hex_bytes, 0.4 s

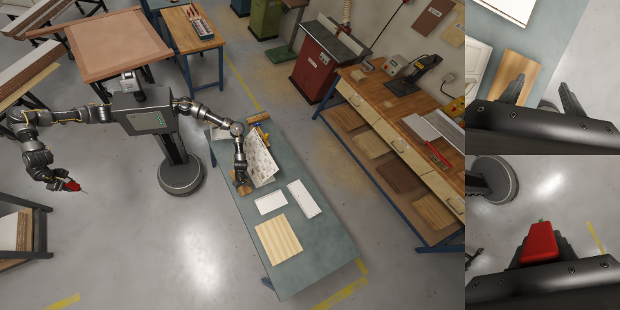R -875 1078 368, 1 100 1, 2 1 -100, 42. L 113 1429 483, 9 97 -23, -81 -7 -59, 64. Base. Camera 1575, 3 88 48, 100 -4 0

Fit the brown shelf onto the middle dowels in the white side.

800800800800800800B4E82D5FEB69800890A76364800800800
